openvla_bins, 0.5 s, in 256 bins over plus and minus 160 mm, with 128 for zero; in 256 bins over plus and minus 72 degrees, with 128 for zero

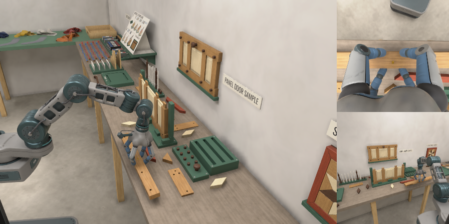R -144 218 1309, -16 89 43, 37 -34 86, 56, tips 0 -37 155, 37 0 156, 0 38 156, -38 0 156. Base. Camera 888, 2 -87 -49

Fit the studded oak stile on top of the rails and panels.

128 47 135 127 144 118 65 128 128 128 128 128 128 128 128 128 128 128 128 128 128 128
